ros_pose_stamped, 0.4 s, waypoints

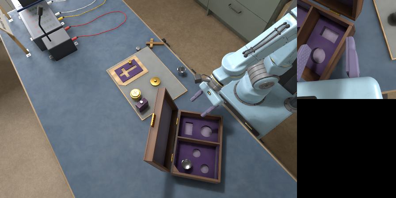R 447 -51 127, 78 -8 -63, -12 -99 -2, 65. Camera 760 185 890, -20 -41 -89, -83 56 -7
pose: {position: {x: 0.4466, y: -0.0509, z: 0.1270}, orientation: {x: 0.900, y: -0.058, z: 0.432, w: 0.019}}
gripper: {position: 0.0645}

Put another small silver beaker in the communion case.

pose: {position: {x: 0.3698, y: -0.1981, z: 0.1231}, orientation: {x: 0.907, y: -0.105, z: 0.406, w: 0.039}}
